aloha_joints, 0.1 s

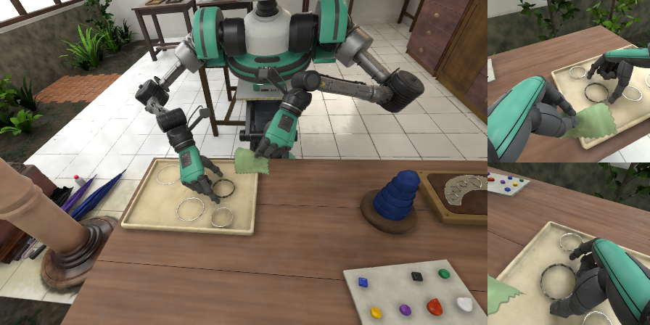R joints 49 51 -38 111 60 -58 46, 562 -125 25, -5 49 -87, 99 10 0, 56, tips 15 -1 124, 15 95 125, 6 44 74, -9 40 66, -21 39 60. L joints 69 42 -59 125 46 -70 79, 491 -11 88, -4 -50 -86, -100 8 0, 0, tips 15 -37 125, 17 -50 125, 6 -45 63, -10 -43 56, -22 -42 51. Torso joints 161. Base. Camera 951 39 515, -70 -14 -70, -11 99 -9
[1.204, 0.739, -1.025, 2.190, 0.806, -1.230, 1.385, 0.00, 0.015, -0.037, 0.125, 0.017, -0.050, 0.125, 0.006, -0.045, 0.063, -0.010, -0.043, 0.056, -0.022, -0.042, 0.051, 0.857, 0.891, -0.671, 1.935, 1.048, -1.015, 0.805, 0.58, 0.015, -0.001, 0.124, 0.015, 0.095, 0.125, 0.006, 0.044, 0.074, -0.009, 0.040, 0.066, -0.021, 0.039, 0.060, 0.161, 0.000, 0.000, 0.000]

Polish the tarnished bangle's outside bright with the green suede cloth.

[1.204, 0.739, -1.025, 2.190, 0.806, -1.230, 1.385, 0.00, 0.016, -0.053, 0.120, 0.019, -0.037, 0.119, 0.006, -0.044, 0.063, -0.010, -0.043, 0.056, -0.021, -0.042, 0.051, 0.851, 0.890, -0.672, 1.930, 1.045, -1.007, 0.801, 0.58, 0.015, -0.002, 0.124, 0.015, 0.095, 0.125, 0.006, 0.044, 0.074, -0.009, 0.040, 0.066, -0.021, 0.039, 0.060, 0.161, 0.000, 0.000, 0.000]
